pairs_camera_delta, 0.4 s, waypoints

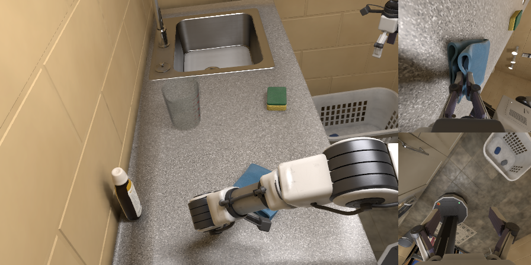R 636 -284 1215, 12 72 69, 69 -55 46, 96. L 135 175 915, 54 4 84, 34 -93 -17, 6. Camera 803, -11 -72 -69

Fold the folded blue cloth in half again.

R: position x=+0 y=+0 z=+0 rotation rx=+0.1 ry=+0.0 rz=+0.0 | L: position x=+0 y=-2 z=-1 rotation rx=+0.1 ry=+0.0 rz=+0.0 grip=+12
